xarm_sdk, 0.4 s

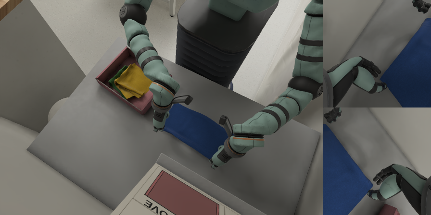R 491 39 862, -30 -4 -95, 94 14 -30, 26, tips 13 20 104, 18 59 105, 3 59 105. L 486 267 858, -29 2 -96, -95 10 29, 26, tips 12 -20 104, 18 -59 106, 3 -58 105. Base. Camera 674 181 1598, -28 -23 -93, -57 82 -3
right.set_servo_cartesian([491.3, 38.7, 861.7, -162.4, -0.3, 98.5])
right.set_gripper_position(272)
right.move_thumb(12.9, 20.3, 104.1)
right.move_index(17.5, 58.5, 105.3)
right.move_middle(3.1, 58.7, 105.1)
left.set_servo_cartesian([485.6, 267.3, 858.1, 163.0, -0.3, -95.8])
left.set_gripper_position(278)
left.move_thumb(12.5, -19.8, 104.4)
left.move_index(17.6, -59.1, 105.7)
left.move_middle(3.0, -58.4, 105.3)
base.move(0.0, 0.0, 0.0)

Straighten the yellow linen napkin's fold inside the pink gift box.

right.set_servo_cartesian([489.2, 30.0, 876.7, -165.0, -1.1, 106.5])
right.move_thumb(12.8, 20.3, 104.1)
right.move_index(17.6, 58.4, 105.3)
right.move_middle(3.1, 58.8, 105.1)
left.set_servo_cartesian([473.3, 247.2, 873.4, 165.7, -1.2, -105.7])
left.set_gripper_position(279)
left.move_thumb(12.7, -19.4, 104.5)
left.move_index(17.6, -59.1, 105.8)
left.move_middle(3.1, -58.3, 105.3)
